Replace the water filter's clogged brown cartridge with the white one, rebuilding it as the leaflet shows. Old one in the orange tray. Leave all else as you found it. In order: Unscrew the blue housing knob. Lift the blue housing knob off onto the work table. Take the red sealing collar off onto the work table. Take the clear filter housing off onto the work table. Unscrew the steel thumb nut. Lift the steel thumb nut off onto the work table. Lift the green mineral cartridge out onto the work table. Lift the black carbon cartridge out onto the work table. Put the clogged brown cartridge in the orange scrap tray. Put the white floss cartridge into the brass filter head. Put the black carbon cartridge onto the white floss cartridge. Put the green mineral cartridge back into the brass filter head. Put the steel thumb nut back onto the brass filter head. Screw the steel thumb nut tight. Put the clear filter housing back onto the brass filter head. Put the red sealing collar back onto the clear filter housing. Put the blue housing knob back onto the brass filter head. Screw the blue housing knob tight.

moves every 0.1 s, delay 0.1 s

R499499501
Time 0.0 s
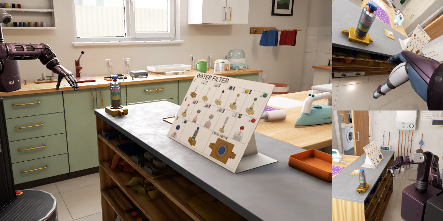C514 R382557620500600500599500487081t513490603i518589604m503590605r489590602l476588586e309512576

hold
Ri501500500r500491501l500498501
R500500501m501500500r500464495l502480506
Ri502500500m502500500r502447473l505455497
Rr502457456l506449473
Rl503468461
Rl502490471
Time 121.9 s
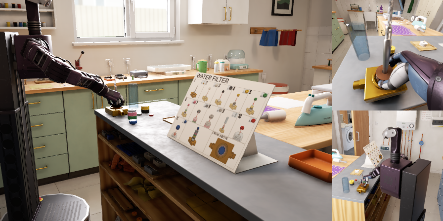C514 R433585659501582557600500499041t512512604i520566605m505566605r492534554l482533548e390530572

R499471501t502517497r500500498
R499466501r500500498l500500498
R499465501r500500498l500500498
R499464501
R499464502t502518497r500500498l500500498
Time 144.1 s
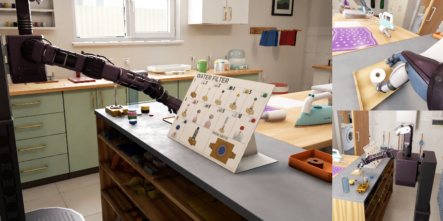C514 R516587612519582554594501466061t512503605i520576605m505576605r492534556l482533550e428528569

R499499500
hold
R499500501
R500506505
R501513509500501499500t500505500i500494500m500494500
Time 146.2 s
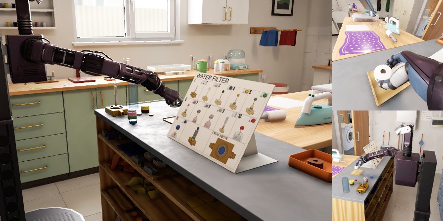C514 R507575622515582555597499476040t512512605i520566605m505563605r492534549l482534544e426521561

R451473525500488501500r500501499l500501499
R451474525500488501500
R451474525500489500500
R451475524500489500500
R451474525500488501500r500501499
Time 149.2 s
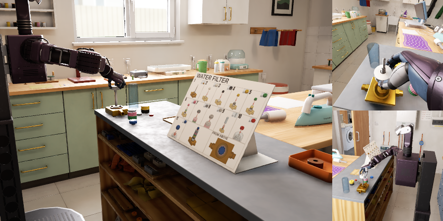C514 R435565658481582554594500533040t512512605i520565605m505563605r492535547l482535543e425522559

R499528501e499511501
R499528501
R499527501
R499527501
R499525501
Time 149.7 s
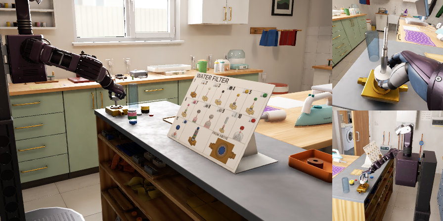C514 R435579658481582554594500533040t512512605i520565605m505563605r492535547l482535543e424529561

R499522501t502515498i499492499m500495499r500501500
R499513501500499500500t501505500i500497500m500498500r500501500
Rt500499500i500501500m500501500r500499500
Rt500497500i500503500m500503500r500499500
Rt499495500i500505500m500505500
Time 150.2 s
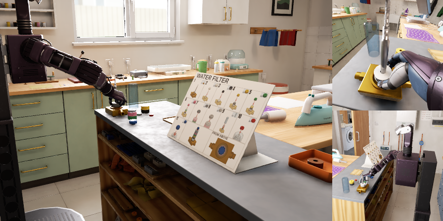C514 R435585658481582554594500534044t513510605i520567605m505565605r492535547l482535543e424532561

Rt500495500i500506500m500508500r500500503l500500502
Rt500497500i500504500r500499503l500499503
R500498500t500496500i500505500m500507500r500499506l500498505
R502490495i500504500m500505500l500499503
R507481489l500500502
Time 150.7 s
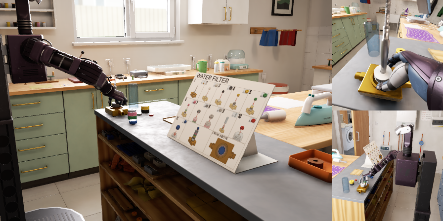C514 R435584657481582554594500534059t512504605i520575605m505575605r492534553l482533547e424531561

R517476485r499500502l501500503
R529478486
R541486492l500500501e501481495
R550495498r500500501e507485507
R555501501500500501500l500499500
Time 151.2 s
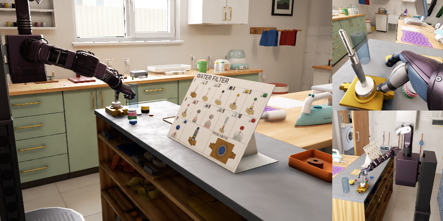C514 R452576652481582554594500534061t512503605i520576605m505576605r491534555l482533549e424522557

R555504503
R551508506501501500500
R544513509
R527517512
R511518513
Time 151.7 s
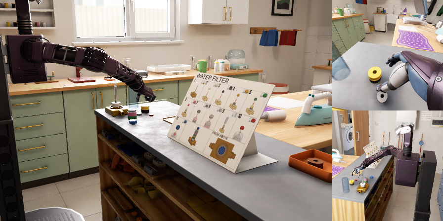C514 R476581655480581555594500534061t512503605i520576605m505576605r491534556l482532550e430520570

R500513508
R499505503
hold
hold
hold
hold
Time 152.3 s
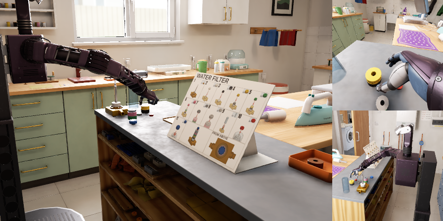C514 R476584657480582554594500534061t512503605i520576605m505576605r491534556l482532550e431522572

R498499500
hold
R498499500
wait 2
R495507505
R493515511499501499500
R492520514
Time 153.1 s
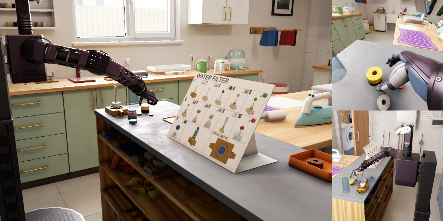C514 R475587659481582554594500533061t512503605i520576605m505576605r491534556l482532550e431525574

R493520515t500504499i500494500m500494500
R494520513t500510499i500488500m500488500
R495517511t500511500i500488500m500488500
R496510507t500503500i500499500m500499500
Rt501508500i500497500m500498500r500500499l500501499
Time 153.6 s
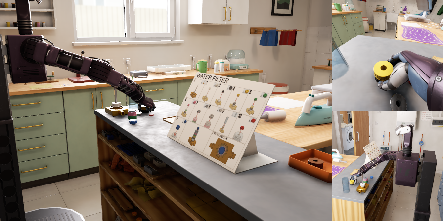C514 R473596665481582554594500533043t512510604i520567605m505565605r491534556l482532550e430533579

Rt501515498i499494499m500496499r500500497l501500498
Rt501518497i499491499m500493499l501500498
R499499501l501500498
R499490501t501517497i499488498m500491498r500500498l501500498e503491500
R499478501r500500498
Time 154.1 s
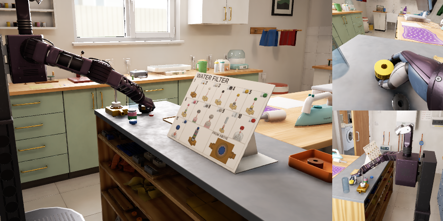C514 R472595665481582554594500533040t512513604i520567605m505565605r492534553l483533547e431532579

R499465500r500500498l500500498
R498457500t502518497r500500498l500500498
R498451500
R497447501r500500498l500501498e501470490
R492447500e499471488
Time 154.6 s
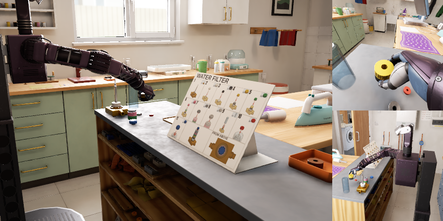C514 R472574665482582554595500532040t512513604i520566605m506565605r492533550l482533544e432520574

R485449499e497474486
R476453497r500501499l500501499
R469458496
R461464495500499500500
R456469494
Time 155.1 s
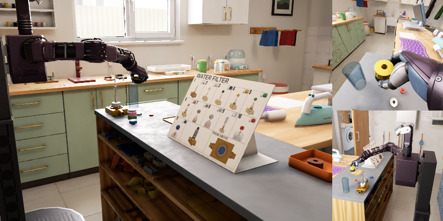C514 R460551663482582554594499533040t512513604i520566605m506565605r492534548l482534543e429510566

R454472494r500501499l500501500
R454474494
R454479494e494490491
R457486494e495492493
R469500497r499501499e498499496
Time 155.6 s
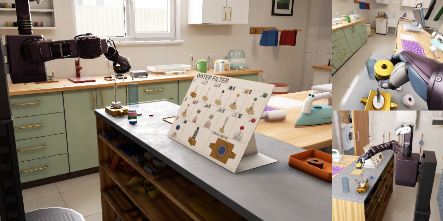C514 R438539659482582554594499533040t512513604i520566605m506565605r492535547l482535543e426505560

R483511499e499503498
R494511500e499503499
Re499502499
hold
hold
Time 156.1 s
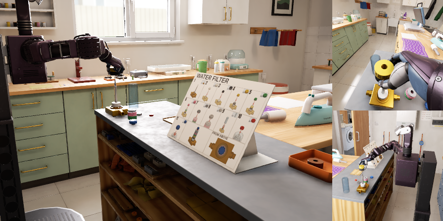C514 R433542659481582554594500533040t512513604i520566605m506565605r491536547l482535543e426506560

R499501501499499500500
R500502500498499500500
R501503499
R501504499498500500500
R501507499
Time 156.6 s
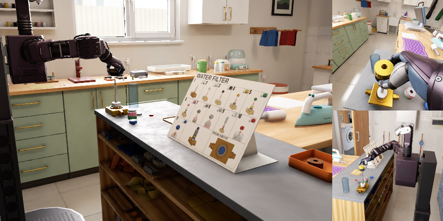C514 R434544658481583552594501534040t512513604i520566605m506565605r491536547l482535543e426507560

R500511500
R499518501
R498524501
R499528501
R499528500
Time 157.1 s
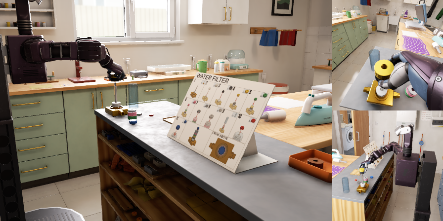C514 R434554658481584551594501534040t512513604i520566605m506565605r491536547l482535543e426512560

R499528500t503519497i499490499m499492499
R499528500
R499528501
R499528501
R499528501e500512503
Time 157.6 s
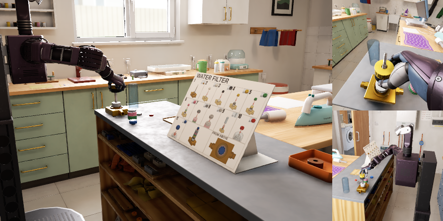C514 R434569658481584551594501534040t513513605i520566605m505564605r491536547l482535543e426519561

R499527501e500511503
R499526501e500511503
R499523501t501514498i499492499m500494499
R499513501t500505500i500497500m500498500
R499504501t500499500i500501500m500501500
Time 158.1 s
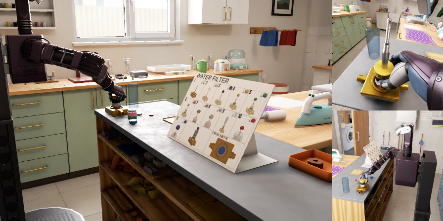C514 R434580658481584551594501534041t513512605i520566605m505564605r491536547l482535543e426525563

Rt500497500i500504500m500503500
Rt500496500i500505500m500505500
Rt500494500i500506500m500508500r500499503l500498502
Rt500496500i500503500m500505500l500499502
R499498499t500494500i500505500m500506500r500499506l500499504
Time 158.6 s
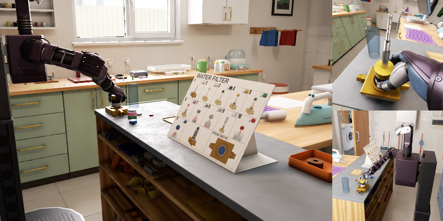C514 R434580658481584551594501534054t513506605i520573605m505572605r491535549l481534544e426525563

R501490495r500499503
R503481489l501498503
R506475484r500500502l501499503
R508473481
R513477475
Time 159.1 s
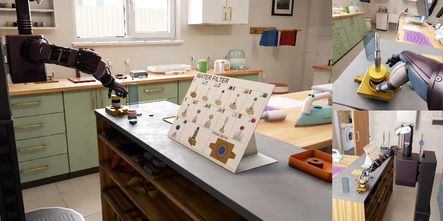C514 R437571652481584551594501534061t513502605i520576606m505576605r491534554l482533549e423519556

R519484469r500500502l500500501
R527495463501500500500
R532505460
R534511458501500500500
R534513459501500500500
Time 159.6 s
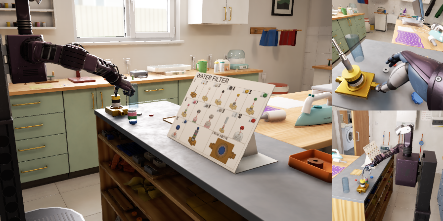C514 R450570633480583552594501534062t513502605i520576606m505576605r491534555l482533550e412515542

R533517463501501500500t500501500
R529522470
R517524486
R506523500500500499500e509503508
R499515505e507502507
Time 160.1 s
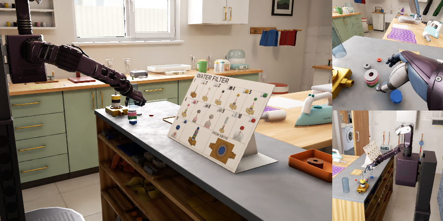C514 R462580621481582554594500533061t513503605i520576606m505576605r491534555l482533550e412516542

Re504498503
hold
hold
hold
R496506506
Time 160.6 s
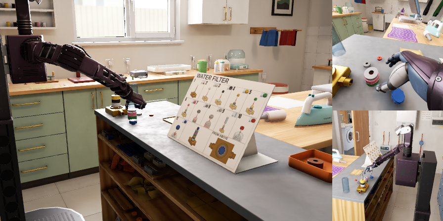C514 R462582622481582554594500533061t513503605i520576606m505576605r491534555l482533550e413516543

R494513511
R493518515500500501500
R494519515
R494520514
R494519513t500504500i500495500m500494500
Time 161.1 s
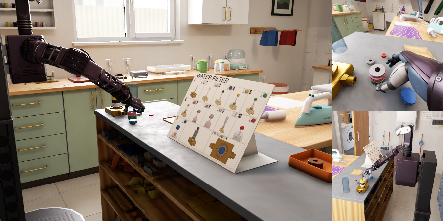C514 R460590628480582554594501533061t513503605i520576606m505576605r491534555l482533550e416521547

R495517512t500510500i500489500m500488500
R496514510i500489500m500488500
R497509507t500509500i500494500m500495500
Rt500497500
Rt500505499i499497499m500498499
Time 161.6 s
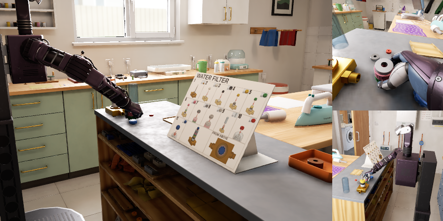C514 R458596632481582554594500533044t513510605i521567606m505565605r491534555l482533550e417527549

R499502501500500500500t500512498i499494499m500494499r500500497l501500498
Rt501519497i499492499m500491498
Ri499492499
R498499500t501519497i499489499m500490498r500500498l501500498
R499489500r500500498
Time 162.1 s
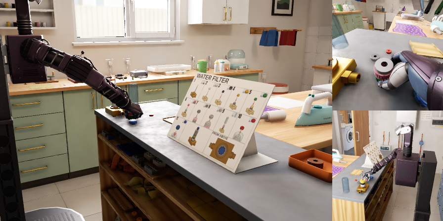C514 R458596632481582554594500533041t513512604i520566605m505564605r491534552l482533548e417527549

R499476501r500500498l500500498
R499461501r500500498l500500498
R499451500
R498445502r500501498l500501498
R496443504
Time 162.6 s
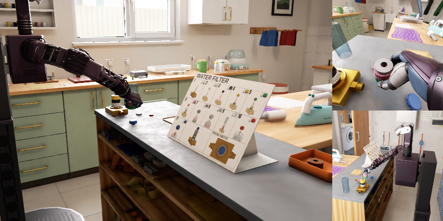C514 R458576632481582554594500533040t512511605i520565606m505563605r492534550l482533545e415517545

R491444510
R486446516t502519497r500501498l500501499
R479452524
R473458531
R469465535e514489516
